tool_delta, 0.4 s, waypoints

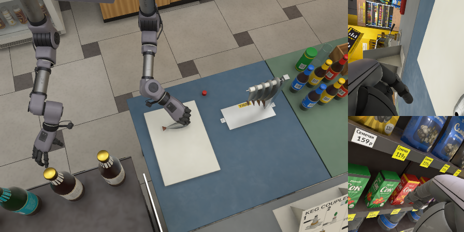R -504 1295 407, -2 98 -21, -43 -20 -88, 96, tips 15 -12 123, 26 105 124, 5 106 125, -16 106 122, -40 102 103. L 102 1239 579, 69 70 16, -37 16 91, 22, tips 15 -20 124, 23 -72 125, 5 -43 74, -11 -40 66, -27 -38 59. Base. Camera 1340, 3 91 42, 100 -3 0

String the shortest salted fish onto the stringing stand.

R500500500t500500500 L531509510497524500501t500500500i500501500m500500500r500500500l500500500 B500500500
